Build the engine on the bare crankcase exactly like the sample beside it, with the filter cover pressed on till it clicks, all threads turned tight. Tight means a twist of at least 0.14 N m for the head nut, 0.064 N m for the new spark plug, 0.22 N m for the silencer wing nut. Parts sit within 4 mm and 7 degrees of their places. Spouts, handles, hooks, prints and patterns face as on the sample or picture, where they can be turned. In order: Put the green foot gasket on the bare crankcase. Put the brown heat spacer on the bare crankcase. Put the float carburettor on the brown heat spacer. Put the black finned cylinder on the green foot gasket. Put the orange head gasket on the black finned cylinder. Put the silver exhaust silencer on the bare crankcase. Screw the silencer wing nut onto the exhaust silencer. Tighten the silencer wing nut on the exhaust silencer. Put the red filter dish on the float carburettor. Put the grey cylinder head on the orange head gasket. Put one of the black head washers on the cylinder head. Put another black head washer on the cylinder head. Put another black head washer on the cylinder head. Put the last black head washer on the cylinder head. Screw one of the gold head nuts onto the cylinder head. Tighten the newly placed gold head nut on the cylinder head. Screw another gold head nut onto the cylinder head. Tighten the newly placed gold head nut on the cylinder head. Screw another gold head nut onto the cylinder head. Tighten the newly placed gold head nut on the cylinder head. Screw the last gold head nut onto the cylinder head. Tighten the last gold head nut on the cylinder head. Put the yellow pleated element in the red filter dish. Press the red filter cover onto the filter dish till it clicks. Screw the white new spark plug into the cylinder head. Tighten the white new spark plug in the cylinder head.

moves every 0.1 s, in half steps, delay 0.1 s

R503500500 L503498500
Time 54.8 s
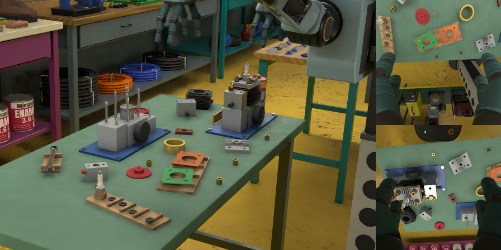C519 R561582697500600500449500414112t519434631i519566631m481566631r481434631e590539767 L495569630500600500551500586112t519566631i519434631m481434631r481566631e541527570

hold
L504500495500496500500
L500504487503490500500
L499508478506482498500e510518483
L499514471509474498500e513524478
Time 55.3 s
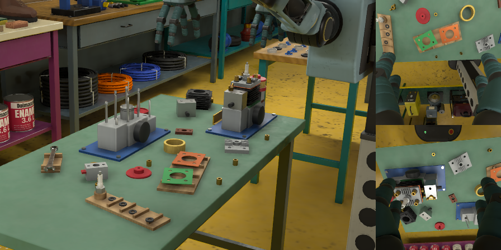C519 R561582697500600500449500414112t519434631i519566631m481566631r481434631e590539767 L495570629501600502547498588112t519566631i519434631m481434631r481566631e541529568

L501520467512468496500e515534474
L501528467512464493500e513546471
L503536473514462492500e509556471
L503544483514460489500e503566473
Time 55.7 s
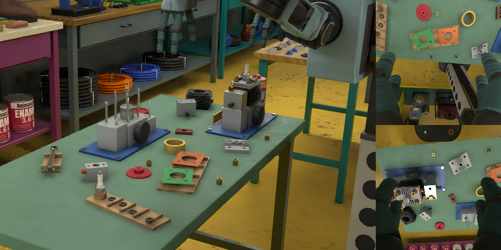C519 R561582697500600500449500414112t519434631i519566631m481566631r481434631e590539767 L495573624502600509531491595112t519566631i519434631m481434631r481566631e543534565

L506550498515462487500e495574479
L507554517515466484500e484576489
L510554537514470482500e471574501
L513552555510476483500e461570511
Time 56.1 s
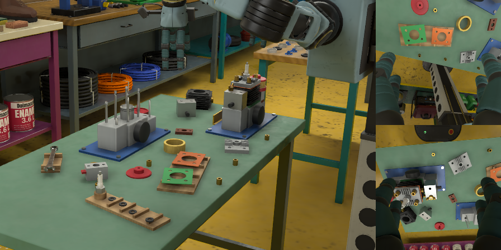C519 R561582697500600500449500414112t519434631i519566631m481566631r481434631e590539767 L495582624508598519509480598112t519566631i519434631m481434631r481566631e543545561

L515544571507480485500
L517538580502486489500e445558533
Re500498497 L519528586495488494500e442536543
L520520585490492497500e438516548
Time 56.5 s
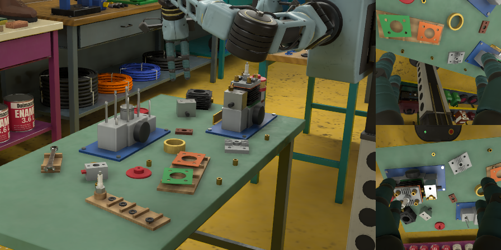C519 R561582697500600500449500414112t519434631i519566631m481566631r481434631e590539767 L497590637514596523495477597112t519566631i519434631m481434631r481566631e534558566

Re502496499 L521510582484492502500e442494553
L517504574480494507500e444480556
Re500506500 L514500559480494510500e451470548
L510496544480492513500e465464543
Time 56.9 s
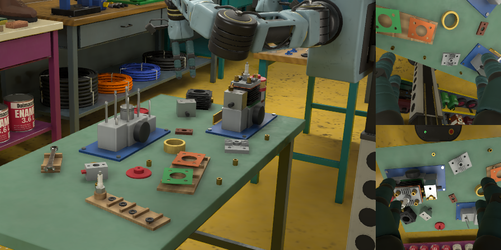C519 R561582697500600500449500414112t519434631i519566631m481566631r481434631e591538767 L500592648512598515492486599112t519566631i519434631m481434631r481566631e527558572

L508494531481492514500e473464537
L504494522482492513500e479462533
L502494513484494512500e485468526
L502494509488494511500e492472516
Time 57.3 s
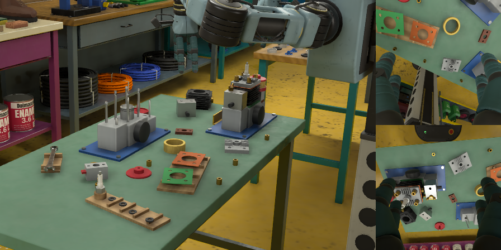C519 R561582697500600500449500414112t519434631i519566631m481566631r481434631e590539766 L500591653504600504488496599112t519566631i519434631m481434631r481566631e522552579

L501496504493496508500
hold
hold
hold
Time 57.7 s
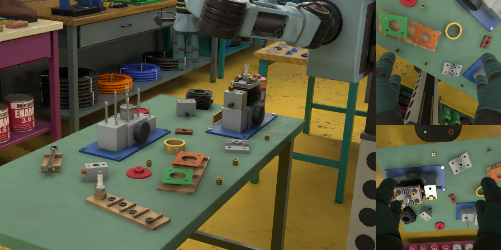C519 R561582697500600500449500414112t519434631i519566631m481566631r481434631e590539766 L500591654500600500486500599112t519566631i519434631m481434631r481566631e521548581

hold
hold
L506498501
L507496502
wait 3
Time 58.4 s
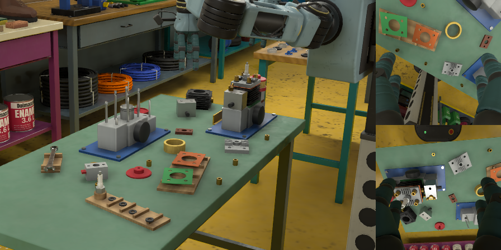C519 R561582697500600500449500414112t519434631i519566631m481566631r481434631e590539766 L501591654500600500486500599112t519566631i519434631m481434631r481566631e520548581

L502508493t500499500i500501500m500501500r500499500
L501520482498502501500t500494502i500508503m500508503r500492503
L498542464498504501500t500498500i500501500m500501500r500499500
L495562446498506501500t500493502i500511503m500511503r500489503
L494586428500508500500t500502499i500498499m500498499r500502499
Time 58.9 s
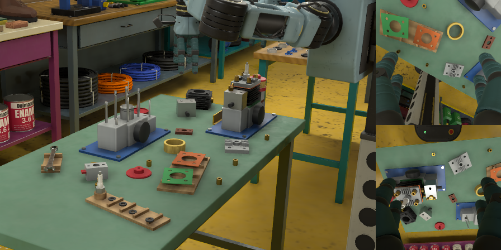C519 R561582697500600500449500414112t519434631i519566631m481566631r481434631e590539766 L500595651500600500487500599109t519563632i519437632m481437632r481562632e523551577

L491602414500510500500t500502499
L492610404500510500500
L492614402498510501500
L492614402498510501500
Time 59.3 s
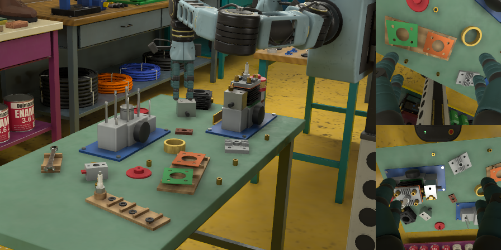C519 R561582697500600500449500414112t519434631i519566631m481566631r481434631e590539767 L498610639501600500492500600110t519564631i519437632m481437632r481563632e530556569

L492616404498512501500
L492618404498512501500
L492618409500510503500
L493610423500508503500
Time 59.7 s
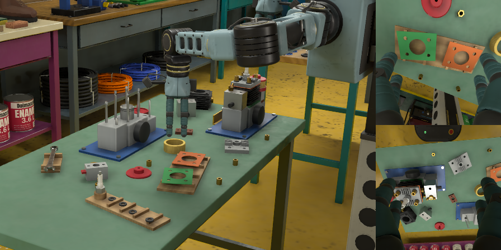C519 R561582697500600500449500414112t519434631i519566631m481566631r481434631e590539767 L496632620501600500499500600112t519564631i519436632m481436632r481564632e541561560

L495600439500506503500
L497576462498504501500
L500554480
L502528493
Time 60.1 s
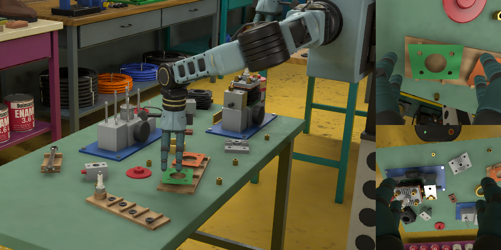C519 R561582697500600500449500414112t519434631i519566631m481566631r481434631e590539767 L494647611500600500503500600112t519564631i519436632m481436632r481564632e542561560

hold
hold
hold
L501506502
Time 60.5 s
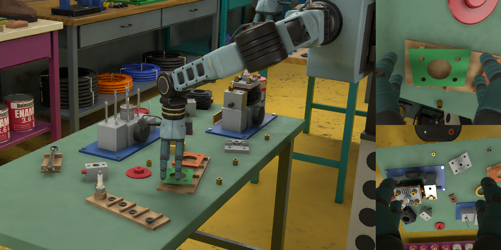C519 R561582697500600500449500414112t519434631i519566631m481566631r481434631e590539767 L494651610500600500503500600112t519564631i519436632m481436632r481564632e541561561

L502514503501500502500
L502524503
L502528503
L503526500
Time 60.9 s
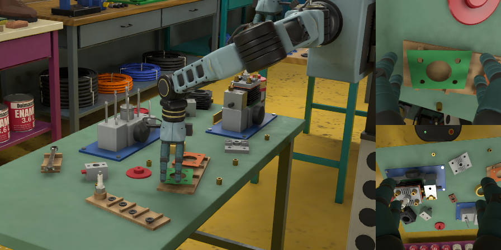C519 R561582697500600500449500414112t519434631i519566631m481566631r481434631e590539767 L494654610500600500503500600112t519564631i519436632m481436632r481564632e540562561

L503522500
hold
hold
hold
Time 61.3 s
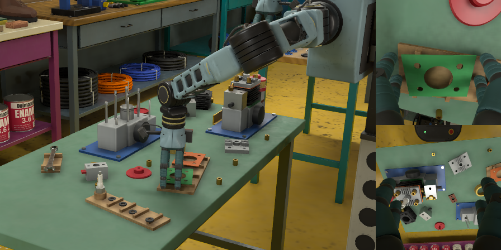C519 R561582697500600500449500414112t519434631i519566631m481566631r481434631e590539767 L494658610500600500503500600112t519564631i519436632m481436632r481564632e539562562

hold
Lt500495500i500504499m500504499r500496499
hold
Lt500495500i500504500m500504500r500496500
Lt500495500i500505500m500505500r500495500
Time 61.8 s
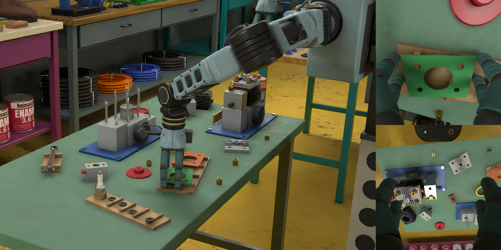C519 R561582697500600500449500414112t519434631i519566631m481566631r481434631e590539767 L494658610500600500503500600102t519559631i519440631m481440631r481560631e539562562

Lt500495500i500505500m500505500r500495500
Lt500495500i500505500m500505500r500495500
Lt500501500i500499500m500500499r500495500
Lt500497501i500505501m500505501r500496501
Lt500493501i500511502m500511502r500491502
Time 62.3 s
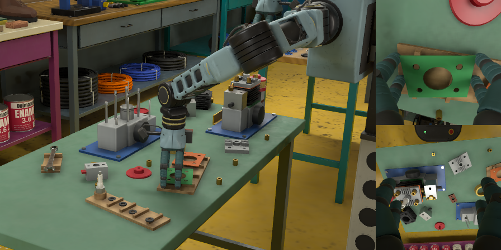C519 R561582697500600500449500414112t519434631i519566631m481566631r481434631e590539767 L494658610500600500503500600098t519556631i519442631m481442631r481556631e539562562

Lt500489502i500517503m500517503r500485503
L501494502t500490501r500485502
L501484502i500515502
L501462502
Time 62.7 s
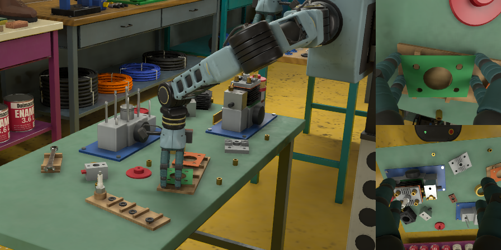C519 R561582697500600500449500414112t519434631i519566631m481566631r481434631e590539767 L494658610500600500503500600095t519555631i519444631m481444631r481555632e539562562

L499434506500496500500
L493408520500480500500
L484390542500456500500
L471384566500428500500
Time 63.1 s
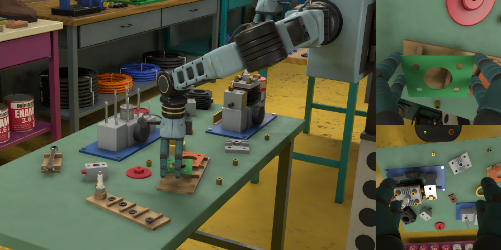C519 R561582697500600500449500414112t519434631i519566631m481566631r481434631e590539767 L494649611499600500500500600095t519555631i519443631m481444631r481555632e541561560

L460388587500404500500
L452400603502388499500
L447414614502376499500
Re499500498 L448426618502372499500e411484585
